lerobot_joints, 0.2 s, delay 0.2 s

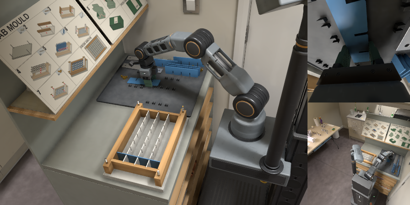R joints 16 45 74 -1 65 -17, 583 -155 23, -7 0 -100, 3 -100 0, 49. Torso joints 439. Base. Camera 18 934 968, 34 -66 -67, -92 -37 -10
{"j1.pos": 16.1, "j2.pos": 44.7, "j3.pos": 73.9, "j4.pos": -1.4, "j5.pos": 65.4, "j6.pos": -17.3, "grip.pos": 52, "t1.pos": 438.7, "forward.pos": 0.0, "left.pos": 0.0, "turn_left.pos": 0.0}

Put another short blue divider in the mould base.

{"j1.pos": 14.0, "j2.pos": 35.1, "j3.pos": 79.9, "j4.pos": -0.8, "j5.pos": 68.5, "j6.pos": -15.5, "grip.pos": 42, "t1.pos": 438.7, "forward.pos": 0.0, "left.pos": 0.0, "turn_left.pos": 0.0}
